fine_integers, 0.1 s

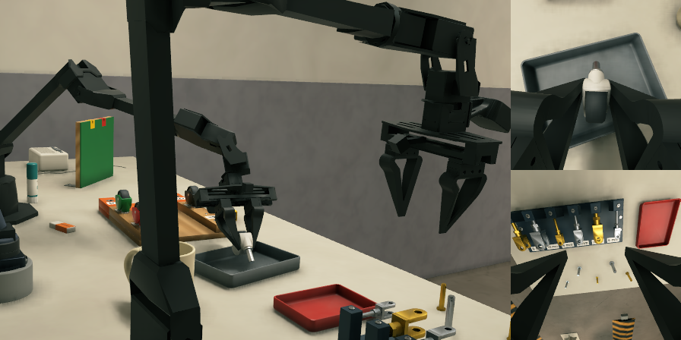R 395 -469 1019, 1 4 -100, 4 100 4, 66. L 402 -61 866, -11 -58 -81, -99 16 2, 24. Camera -168 -961 1190, 54 83 -18, 84 -54 5
39537,-46877,101866,689,31329,699,6600,40180,-6092,86610,16923,-19778,5297,2383

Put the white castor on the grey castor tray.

39532,-46875,101890,679,31339,684,6600,40283,-6191,86223,16915,-19792,5379,1878
